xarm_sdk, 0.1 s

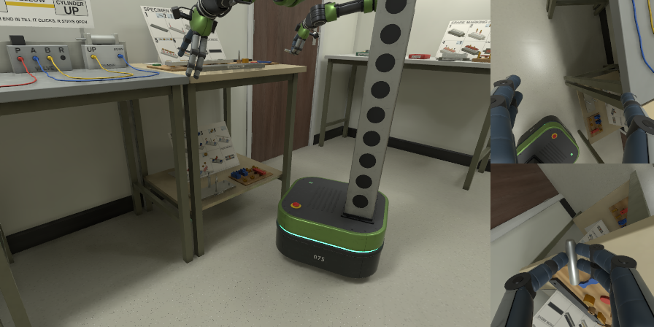R 351 -297 918, 49 -20 -85, -46 77 -44, 8, tips 0 -13 145, 12 12 147, -12 12 146. L 386 587 912, 44 6 -90, 72 -62 31, 126, tips 0 75 145, 12 -74 147, -12 -74 147. Base. Camera -163 1325 974, 40 -83 -39, -90 -44 1
right.set_servo_cartesian([350.9, -296.8, 918.0, -152.5, 16.2, -140.5])
right.set_gripper_position(55)
right.move_thumb(0.0, -13.4, 145.1)
right.move_index(11.5, 11.8, 146.6)
right.move_middle(-11.5, 12.0, 145.9)
left.set_servo_cartesian([386.1, 586.9, 912.4, 160.9, -18.4, 55.2])
left.set_gripper_position(850)
left.move_thumb(0.0, 75.2, 145.4)
left.move_index(11.5, -74.1, 146.5)
left.move_middle(-11.5, -74.1, 146.5)
base.move(0.0, 0.0, 0.0)

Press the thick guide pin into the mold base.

right.set_servo_cartesian([365.5, -252.3, 928.3, -143.6, 6.9, -117.7])
right.set_gripper_position(0)
right.move_thumb(0.0, 5.5, 137.0)
right.move_index(11.5, -5.2, 138.8)
right.move_middle(-11.5, -5.5, 137.3)
left.set_servo_cartesian([386.1, 586.8, 912.5, 160.9, -18.4, 55.2])
base.move(0.0, -0.1, 0.0)
